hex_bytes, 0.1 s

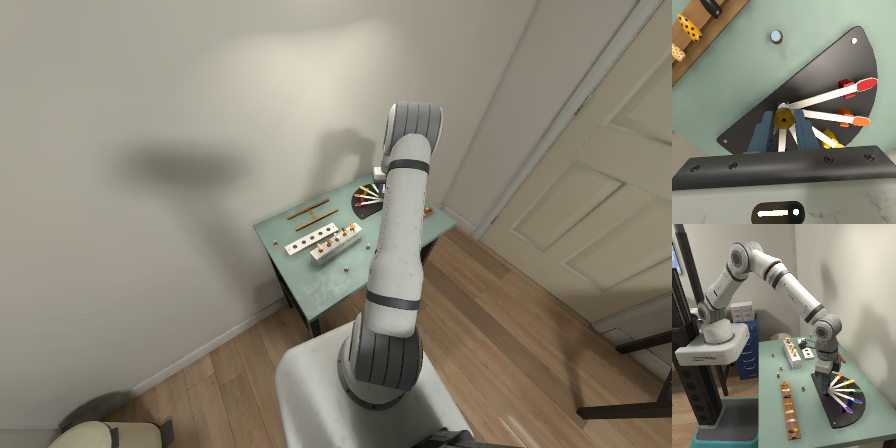R 201 650 727, 0 100 0, -100 0 0, 25. Camera 706, 0 76 66, 100 0 0

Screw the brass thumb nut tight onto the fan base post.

800800800800800800A40
